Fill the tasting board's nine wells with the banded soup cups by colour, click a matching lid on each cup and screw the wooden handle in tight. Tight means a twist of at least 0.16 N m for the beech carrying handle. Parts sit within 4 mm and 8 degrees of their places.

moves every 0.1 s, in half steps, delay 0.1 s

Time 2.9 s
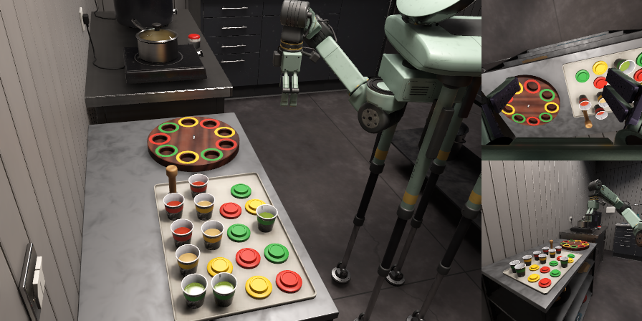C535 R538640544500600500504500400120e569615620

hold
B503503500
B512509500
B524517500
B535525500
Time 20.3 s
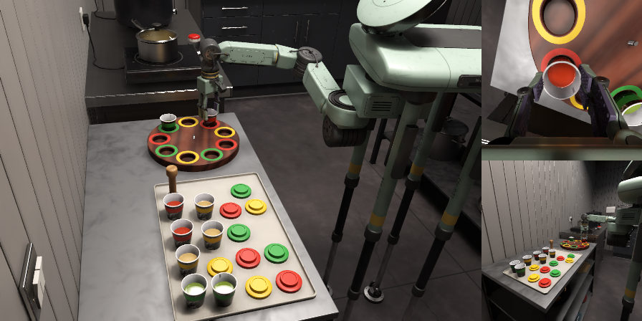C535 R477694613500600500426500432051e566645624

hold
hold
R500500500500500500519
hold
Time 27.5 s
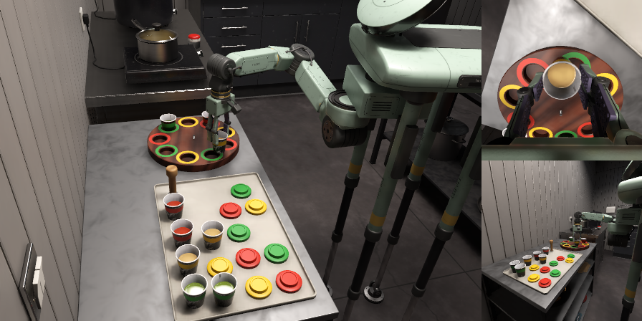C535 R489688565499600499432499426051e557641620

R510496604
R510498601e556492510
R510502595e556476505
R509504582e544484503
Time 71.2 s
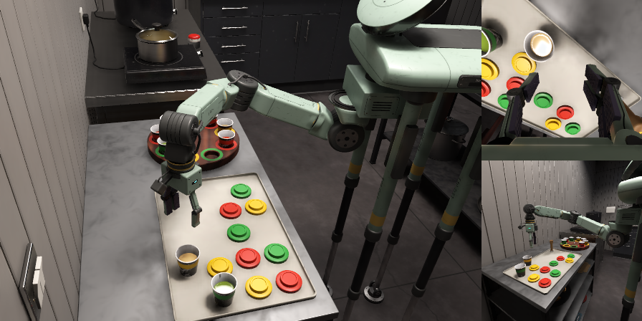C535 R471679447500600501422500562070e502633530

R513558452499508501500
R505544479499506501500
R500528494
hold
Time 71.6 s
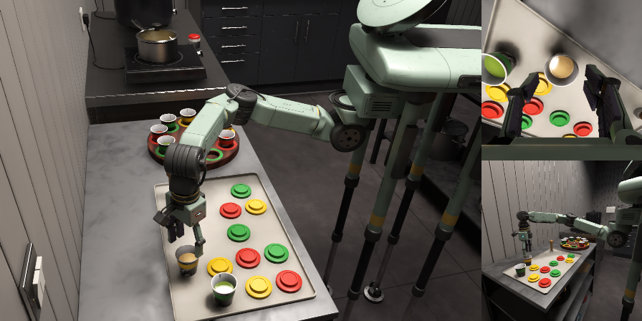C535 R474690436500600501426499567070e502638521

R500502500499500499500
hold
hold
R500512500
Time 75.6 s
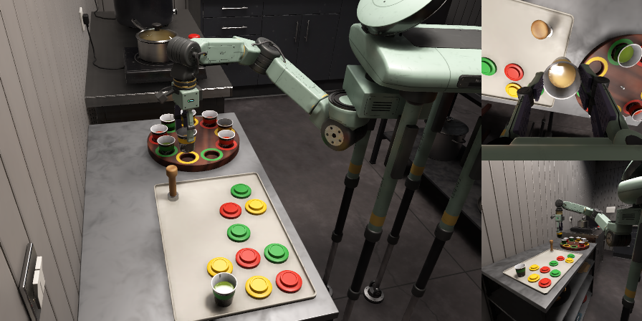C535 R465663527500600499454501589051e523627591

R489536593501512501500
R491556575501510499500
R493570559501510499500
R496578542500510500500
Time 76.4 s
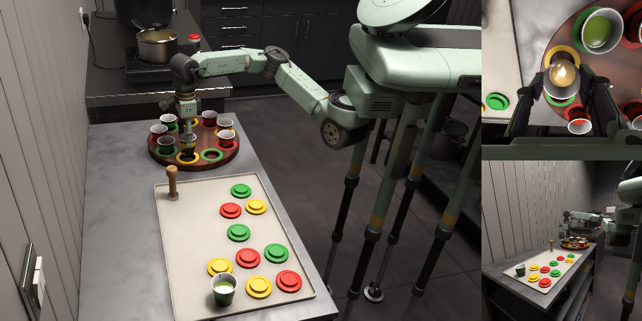C535 R461687554500600500469500595051e533639607

hold
R500500500
hold
R500502500
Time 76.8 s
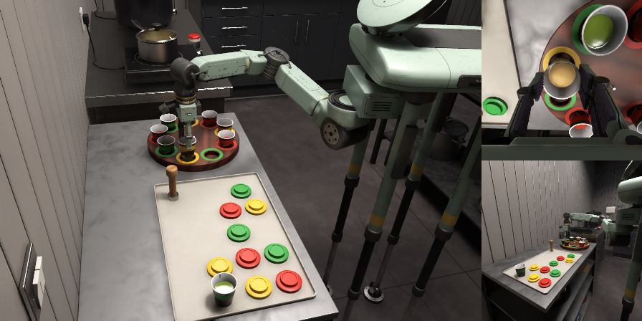C535 R461689554500600500470500595051e533640607

R500512500
R500524500
R500530500
R500526500
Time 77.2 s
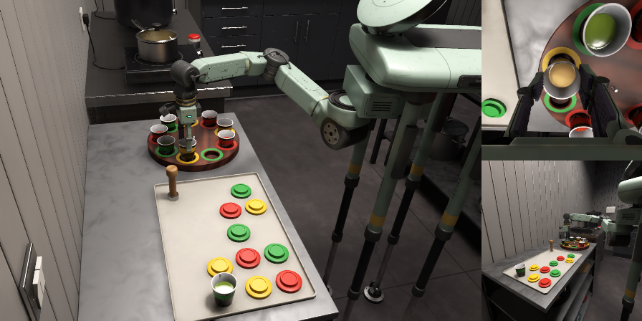C535 R461692554500600500470500595051e533642608

R500514500
R500506500
hold
hold
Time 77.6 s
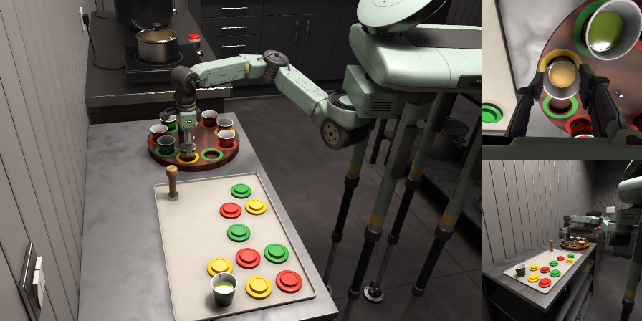C535 R461696554500600500470500595051e533643608

R500500500
hold
hold
hold
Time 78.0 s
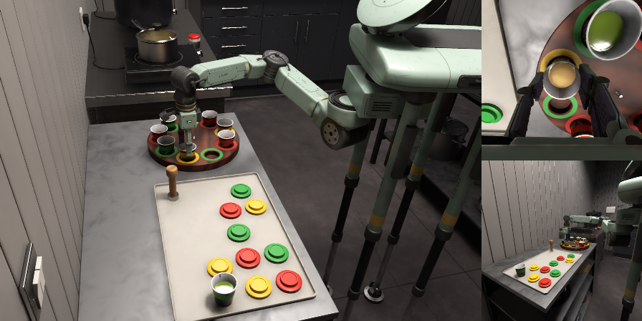C535 R461696554500600500470500595051e533643608

R500500500500500500519
hold
hold
hold
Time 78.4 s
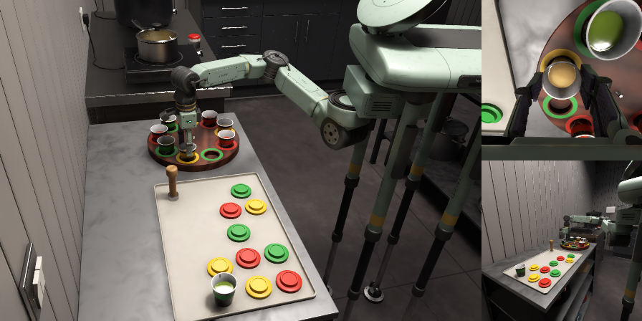C535 R461696554500600500470500595059e533643608

hold
hold
hold
R500488500
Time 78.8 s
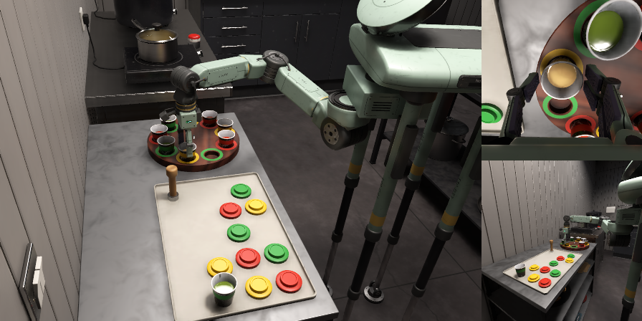C535 R461696554500600500470500595070e533643608

R501474499
R505452490
R506432478499498499500
R513430452500496500500
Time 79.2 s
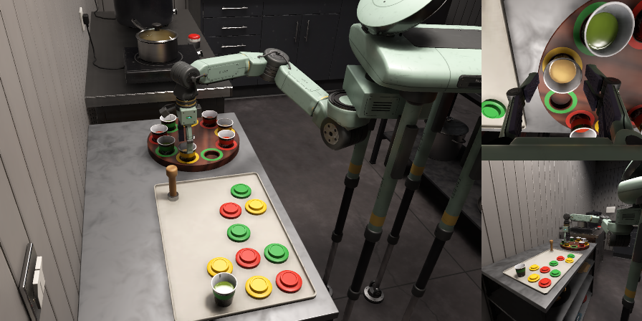C535 R462690553500600500470500595070e533640607

R518442428500496500500
R524460409500494500500
R526476399500494500500
R527492395500496500500
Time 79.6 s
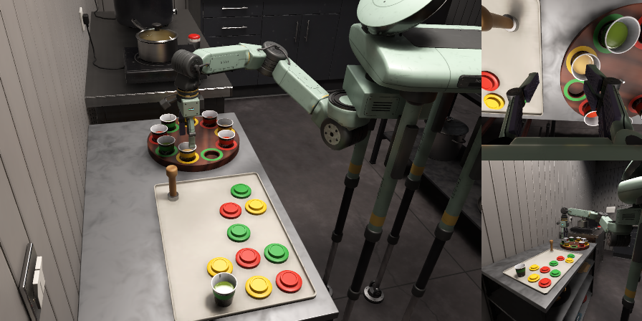C535 R465677539500600500467500594070e529633601

R529502393499496499500
R529506396499494499500
R527508395500494500500
R527508395500494500500
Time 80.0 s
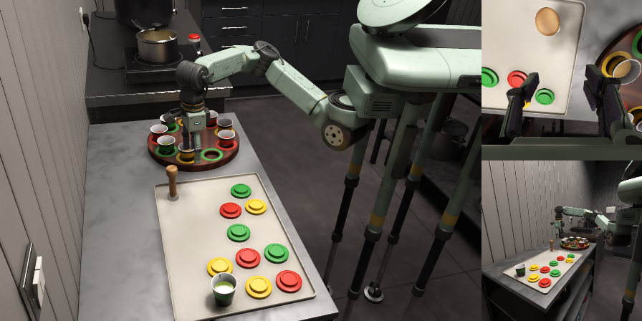C535 R472677515500600500463500593070e521630590

R527506392497494500500
R527506395497496500500
R527506398500496500500
R529508393500494500500e466502417
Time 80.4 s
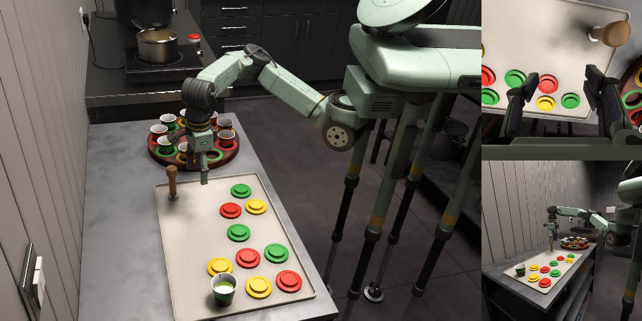C535 R477678492500600500460500591070e513628575

R527508395499494501500e460528417
R527508392497494500500e463532411
R526506396499496499500e476514410
R529506396500496500500e486504406
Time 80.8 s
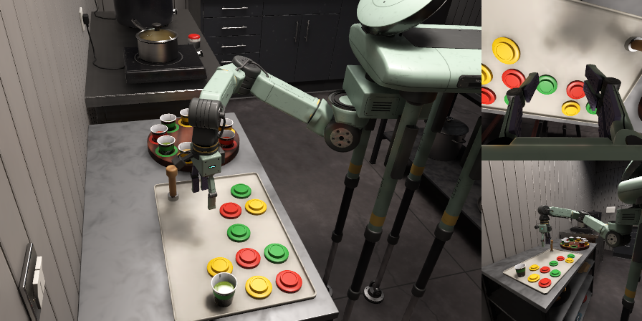C535 R484680468500600500455500589070e504631555

R529506393499494501500
R526508396499494501500
R527508395499494501500
R527510395499496501500
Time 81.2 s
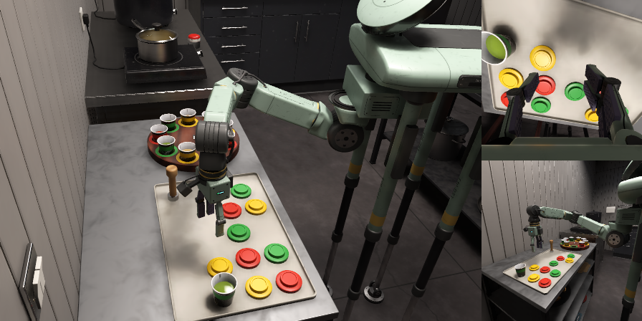C535 R490681445501600501452500588070e502632533

R529514396499496501500
R526524405499494501500
R523534413497494500500
R515536440497496500500
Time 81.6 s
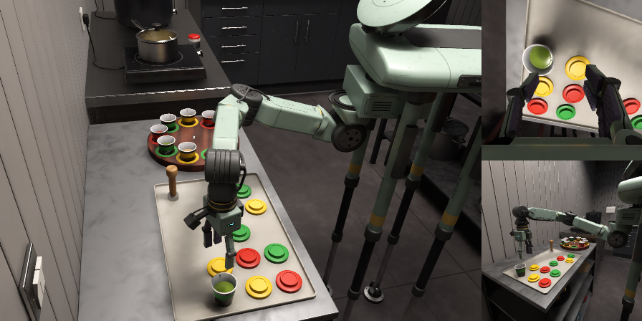C535 R496685423500600501449499586070e506634512

R507530472499496501500
R500520492
hold
hold
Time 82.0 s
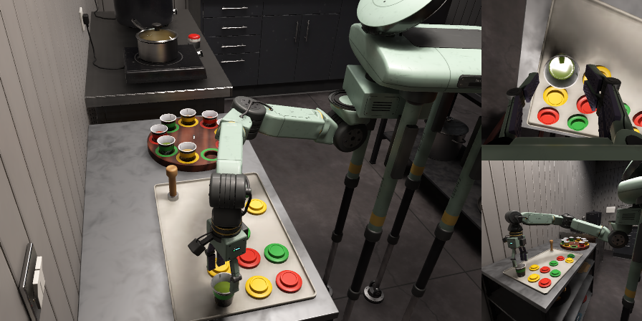C535 R498691414500600500446500584070e507638504

hold
hold
R500512500
R499526499
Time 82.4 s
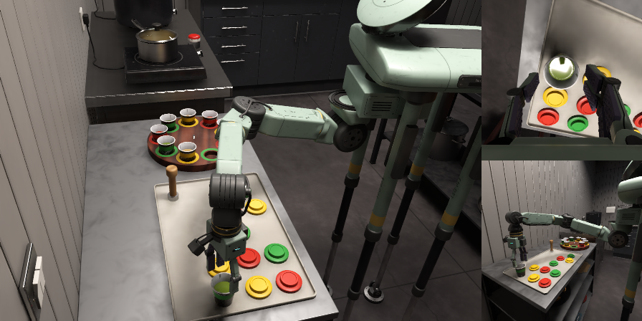C535 R498691414500600500446500584070e507638504

R499532499
R500530500
R500518500
R499506501
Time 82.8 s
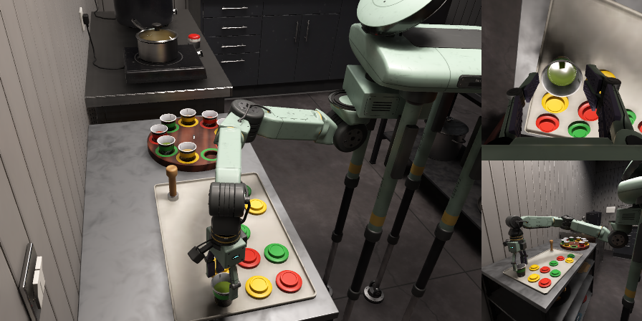C535 R498697414500600500446500584070e506641504

hold
R500500500500500500476
hold
hold
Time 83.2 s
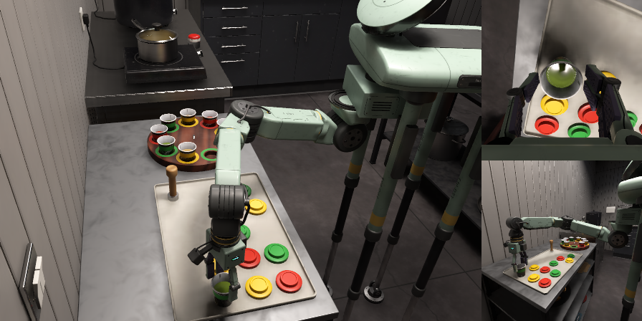C535 R498698414500600500446500584070e506641504

hold
hold
hold
R500498500
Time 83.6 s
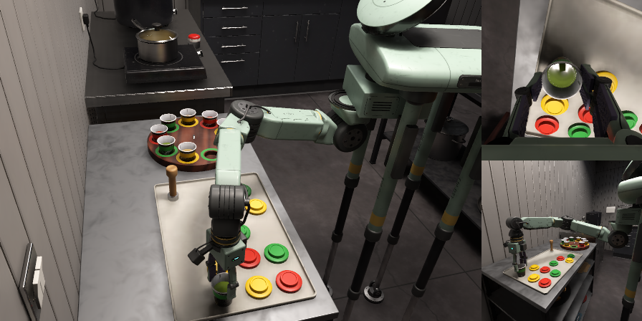C535 R498698414500600500446500584054e506641504

R500486503
R500470508
R496456534
R492452565
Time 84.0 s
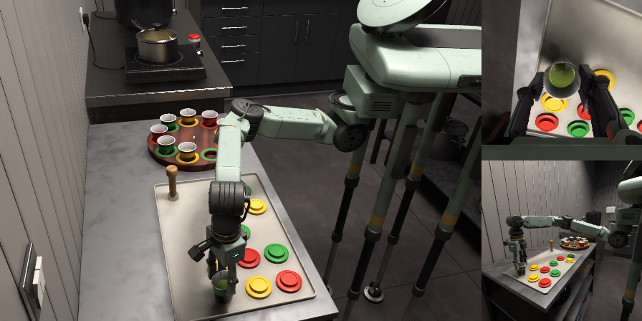C535 R498695415500600500446500584051e506640505

R490460592500498500500
R488474604501496499500
R488488610501496499500
R488494613501496499500
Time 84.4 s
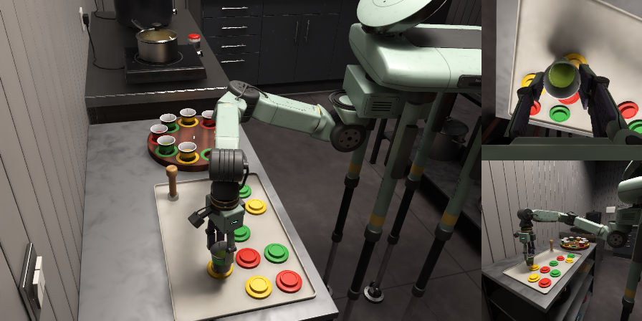C535 R496687433499600499445500584051e503634523

R487498614501496499500e495504609
R488500616501496499500
R488502616503496497500
R488500613503496497500
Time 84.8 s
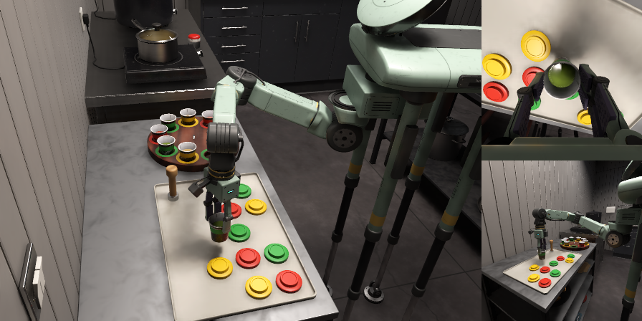C535 R493686457499600499443500582051e502634548

R488500613501496499500
R488502613500496500500
R487502614501496499500
R487500611501496499500
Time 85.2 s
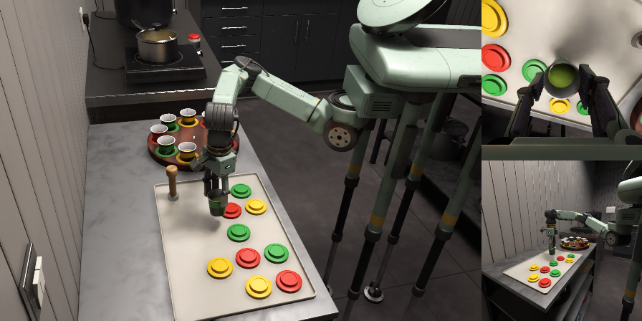C535 R491686482499600499440500580051e508635571

R487500611501496499500
R488500613501496499500e550524588
R488500610501496499500
R488500613500496500500
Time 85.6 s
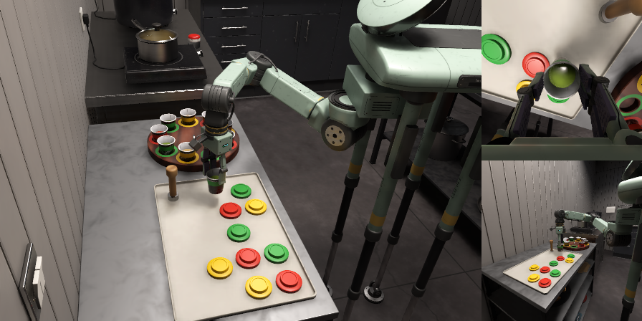C535 R488686507500600499438500578051e518639591

R488500613500496500500
R488500613503496500500e574490562
R487502609503496500500e573484552
R488502610
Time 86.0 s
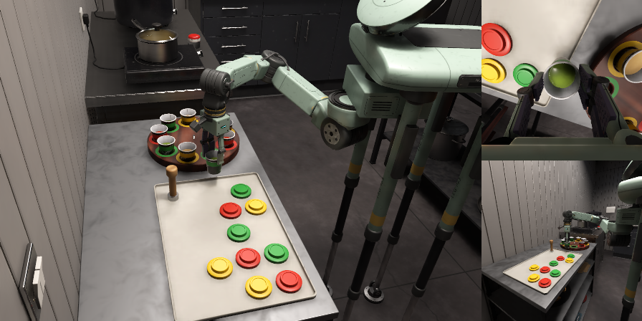C535 R485686532500600499436500576051e533641607

R487504606500496500500
R489508596e557492529
R494512566501498499500e546476517
R496512537503498500500e525488509
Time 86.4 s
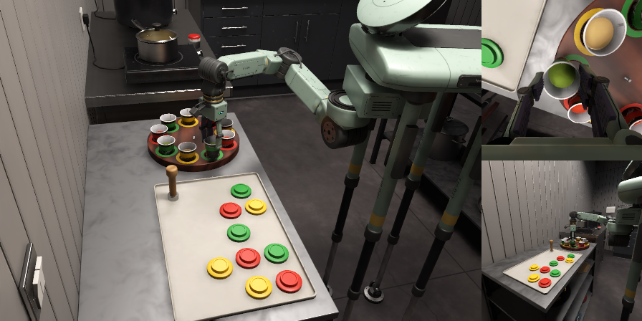C535 R483687555500600499433501575051e547642617

R497508514501498501500
hold
R500500500
hold
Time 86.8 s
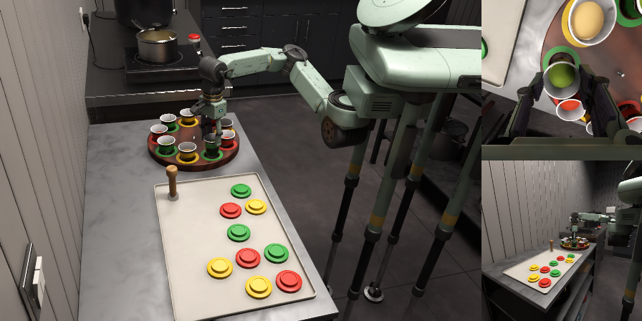C535 R482689560500600500433500574051e550641618

R500502500
R499512499
R499524499
R499528499
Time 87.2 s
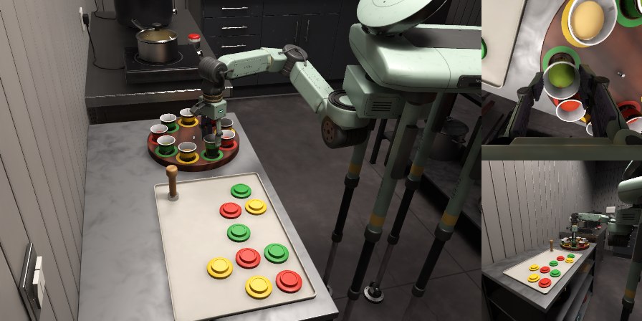C535 R482690560500600500433500574051e550641618

R500526500
R500516500
hold
hold
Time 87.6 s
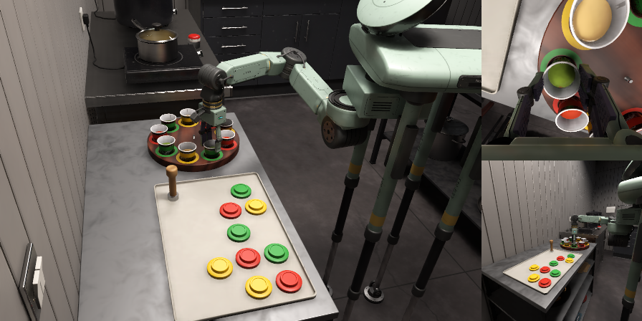C535 R482696559500600500433500574051e550644618

R500502500500500500519
hold
hold
hold
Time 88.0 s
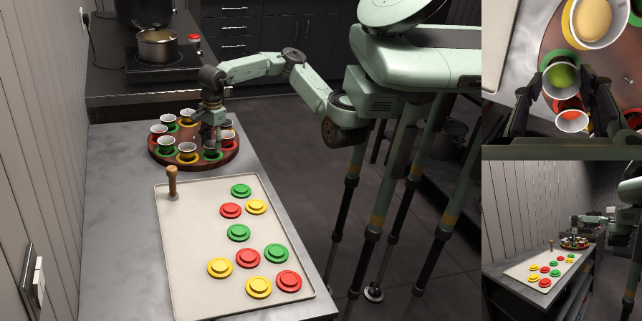C535 R482696559500600500433500574058e550644618

hold
hold
R500492500
R500480500
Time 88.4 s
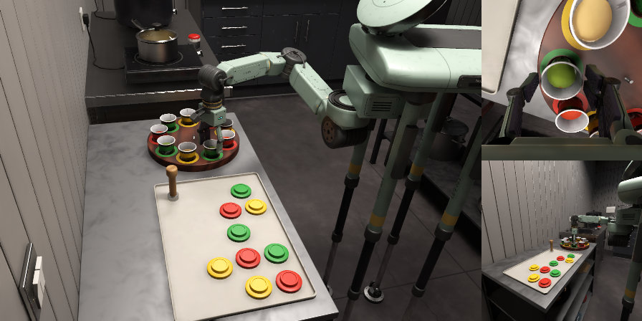C535 R482696559500600500433500574070e550644618

R502468496
R503462486
R508466465500500500487
R518482437
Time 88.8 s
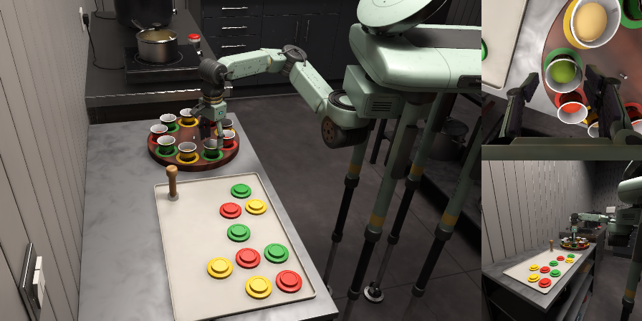C535 R482690558500600500433500574070e550641617

R524500414
R527514403
R529520402
R529522399
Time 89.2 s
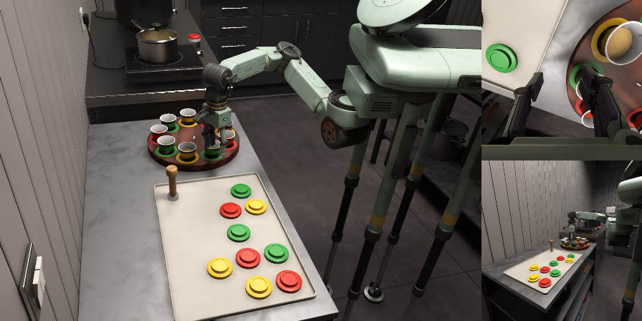C535 R487689541500600500433500574057e542637612

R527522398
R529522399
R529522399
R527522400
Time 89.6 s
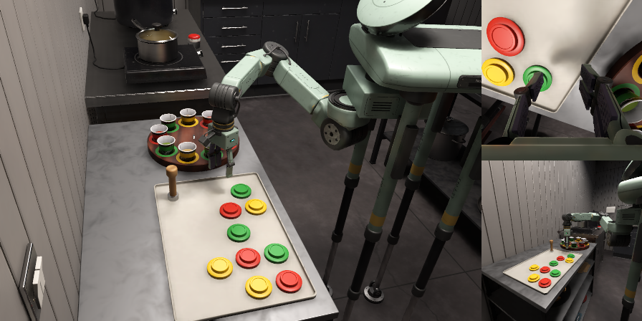C535 R493693519500600500433499574057e529634601

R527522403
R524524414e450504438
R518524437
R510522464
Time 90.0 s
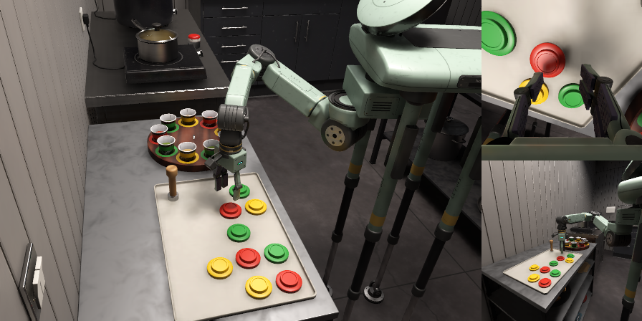C535 R499698498500600501433499574057e517632586

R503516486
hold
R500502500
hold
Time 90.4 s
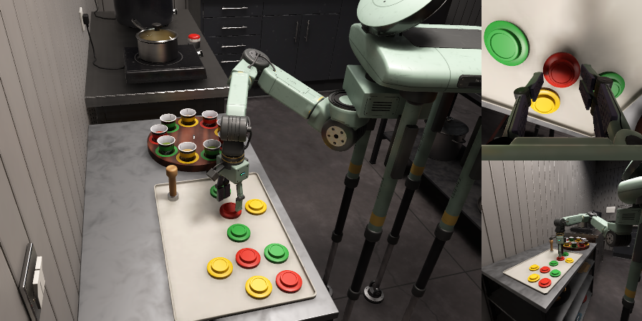C535 R500702493500600500433500574057e514634582

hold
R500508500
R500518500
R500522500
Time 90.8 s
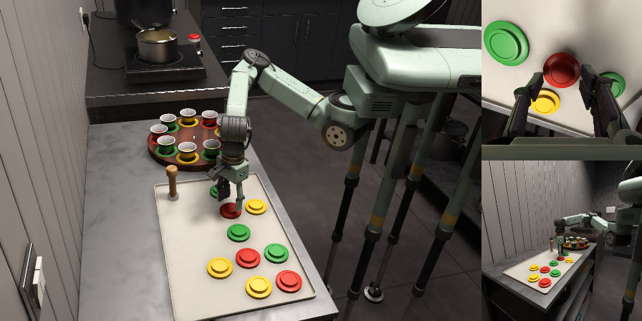C535 R500703493500600500433500574057e514634582

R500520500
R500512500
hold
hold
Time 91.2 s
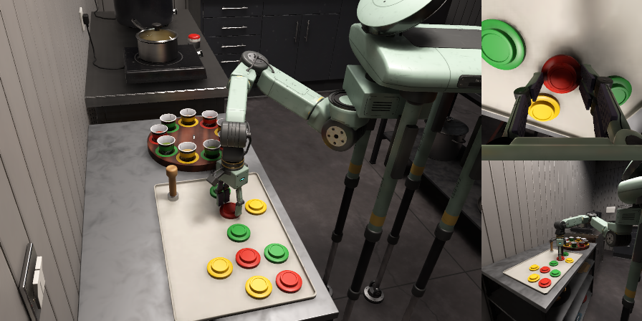C535 R500707493500600500433500574057e513636582

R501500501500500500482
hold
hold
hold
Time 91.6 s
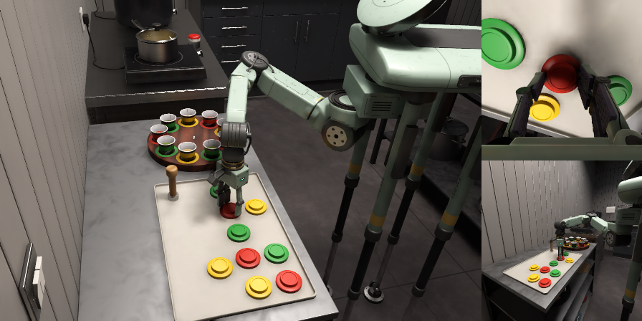C535 R500707493500600500433500574050e513636582

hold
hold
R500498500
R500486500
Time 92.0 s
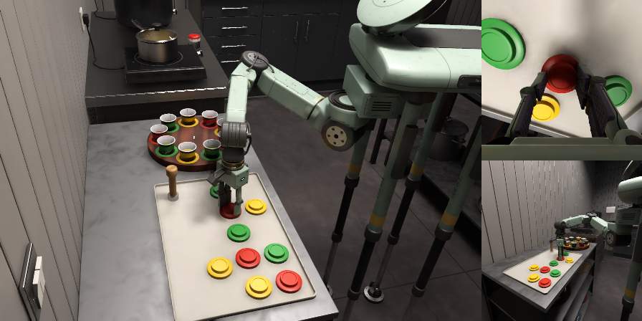C535 R500707493500600500433500574045e513636582

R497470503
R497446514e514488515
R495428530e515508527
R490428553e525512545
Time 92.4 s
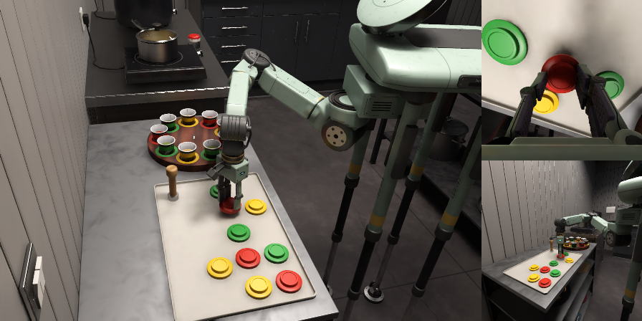C535 R500700495500600500433500574045e515634584

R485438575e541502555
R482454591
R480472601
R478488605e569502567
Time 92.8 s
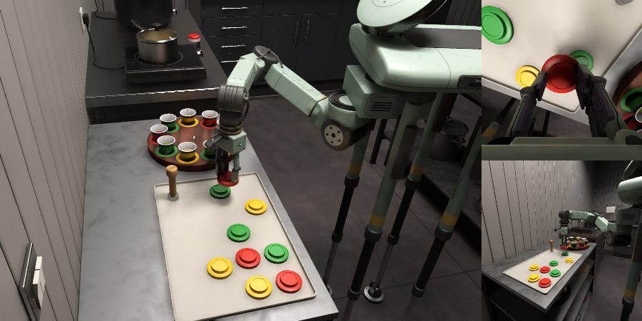C535 R497686510499600499433500574045e523635596

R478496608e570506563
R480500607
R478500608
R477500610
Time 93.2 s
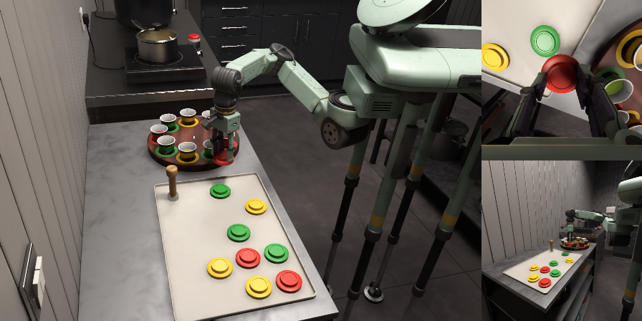C535 R493685533500600499433500574045e538638610

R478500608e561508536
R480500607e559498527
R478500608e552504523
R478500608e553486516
